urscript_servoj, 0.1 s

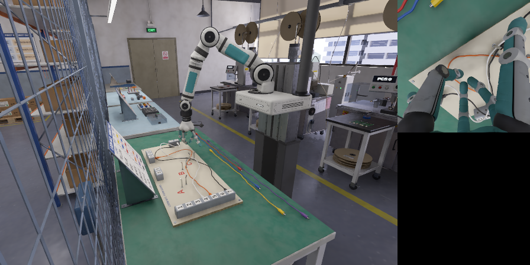R joints 28 49 113 -1 17 -31, 460 -212 897, 0 -1 -100, 100 8 0, 15, tips 0 -14 144, 108 -35 133, 9 12 145, -10 13 145, -109 -36 133. Torso joints 856. Base. Camera 883 987 1443, -36 -86 -36, -92 40 -4
servoj([0.4844, 0.8594, 1.9794, -0.0241, 0.2992, -0.5367])
rq_move(231)
set_thumb([0.000, -0.014, 0.144])
set_index([0.108, -0.035, 0.133])
set_middle([0.009, 0.012, 0.145])
set_ring([-0.010, 0.013, 0.145])
set_little([-0.109, -0.036, 0.133])
set_torso([0.856])
set_base([0.000, 0.000, 0.0000])

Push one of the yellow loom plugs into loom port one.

servoj([0.3918, 0.8278, 2.0807, 0.0082, 0.2343, -0.4575])
rq_move(250)
set_thumb([0.000, -0.012, 0.143])
set_index([0.111, -0.036, 0.131])
set_middle([0.008, 0.010, 0.144])
set_ring([-0.007, 0.010, 0.143])
set_little([-0.111, -0.036, 0.131])
set_base([0.000, 0.000, -0.0001])
